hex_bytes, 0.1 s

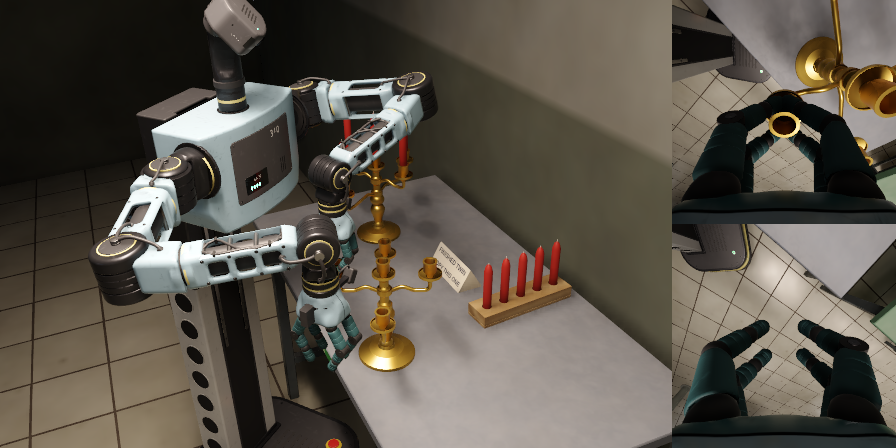R -68 767 907, 0 100 0, 83 1 -56, 28, tips 19 -22 131, 19 22 131, -19 22 131, -19 -22 131. L -55 823 1261, 0 100 0, 93 1 -37, 0, tips 20 4 130, 19 -7 131, -19 -7 130, -19 7 131. Base. Camera 1828, -3 50 87, 100 7 0

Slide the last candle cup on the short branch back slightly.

800800800800800800BF98008008008008008008008008008008008007E58078008198047BEFFF800800800800800800800800800800800800800800800
